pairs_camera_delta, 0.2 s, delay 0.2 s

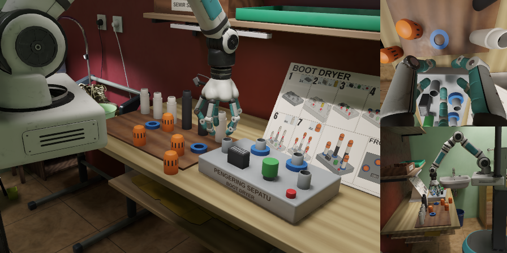R 85 0 1045, -1 93 36, 98 9 -19, 63, tips 0 -39 147, 37 -12 147, 23 31 147, -23 32 147, -37 -12 147. Base. Camera 1254, 1 -93 -37

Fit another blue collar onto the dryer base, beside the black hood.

position x=-49 y=+30 z=+54 rotation rx=+0.6 ry=+0.5 rz=+0.1 thumb thumb_x=+0 thumb_y=+0 thumb_z=+0 index index_x=+1 index_y=+0 index_z=+0 middle middle_x=+0 middle_y=+0 middle_z=+0 ring ring_x=+0 ring_y=+0 ring_z=+0 little little_x=+0 little_y=+0 little_z=+0 | base forward=+0 left=+0 turn_left=+0.0
